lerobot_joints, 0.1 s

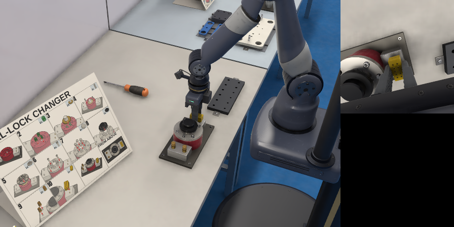R joints -21 29 113 0 38 21, 373 119 65, 0 0 -100, -1 -100 0, 21. Torso joints 535. Base. Camera 5 1190 1069, 30 -69 -66, -91 -40 0
{"j1.pos": -20.8, "j2.pos": 29.2, "j3.pos": 113.0, "j4.pos": 0.0, "j5.pos": 37.7, "j6.pos": 21.5, "grip.pos": 19, "t1.pos": 534.8, "forward.pos": 0.0, "left.pos": 0.0, "turn_left.pos": 0.0}

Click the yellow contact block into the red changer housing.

{"j1.pos": -20.7, "j2.pos": 29.8, "j3.pos": 113.2, "j4.pos": 0.0, "j5.pos": 37.0, "j6.pos": 21.4, "grip.pos": 11, "t1.pos": 534.8, "forward.pos": 0.0, "left.pos": 0.1, "turn_left.pos": 0.0}
